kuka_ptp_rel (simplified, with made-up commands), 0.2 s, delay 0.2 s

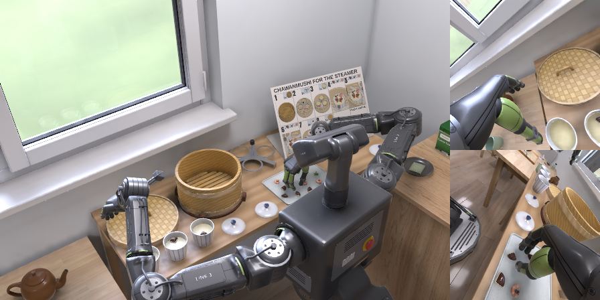R joints 114 74 -121 120 118 -51 -46, 365 -227 48, -1 0 -100, 20 98 0, 22, tips 15 28 125, 24 65 126, 6 65 126, -10 40 66, -22 39 59. L joints 101 76 -79 105 75 -81 38, 488 401 191, 0 0 -100, -99 -16 0, 96, tips 15 12 123, 21 -106 124, 4 -106 125, -13 -107 122, -28 -104 102. Torso joints 310. Base. Camera -579 819 1263, 64 -49 -60, -64 -77 -5

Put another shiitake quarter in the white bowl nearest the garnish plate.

R: PTP_REL {A1 -1.85, A2 -0.46, A3 -0.72, A4 0.07, A5 -1.56, A6 1.91, A7 0.38}
R: GRIP(14.2)
R: SET_thumb({thumb_x -0.1, thumb_y 7.2, thumb_z 0.0})
R: SET_index({index_x 0.0, index_y -6.7, index_z 0.0})
R: SET_middle({middle_x 0.0, middle_y -6.1, middle_z 0.0})
L: PTP_REL {A1 -0.02, A2 -0.02, A3 -0.01, A4 -0.06, A5 0.00, A6 0.03, A7 -0.03}
